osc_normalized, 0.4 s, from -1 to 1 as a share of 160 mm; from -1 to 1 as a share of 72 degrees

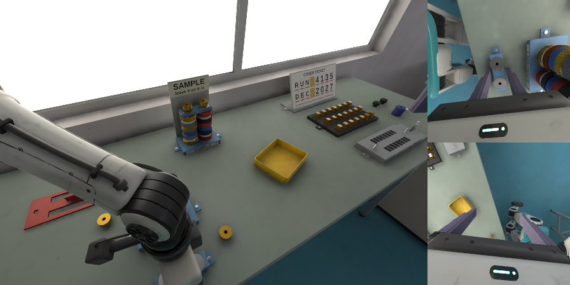R 328 -367 1172, 0 0 -100, -100 3 0, 128. L 271 50 874, 0 0 -100, 92 39 0, 46. Base. Head -4 41. Camera 154 -6 1328, 75 -6 -66, -8 -100 0

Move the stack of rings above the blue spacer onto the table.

[0.000, 0.000, 0.000, 0.000, 0.000, 0.000, -1.00, 0.064, 0.042, 0.366, 0.000, 0.000, 0.000, 0.10, 0.000, 0.000, 0.000, 0.000, 0.000]
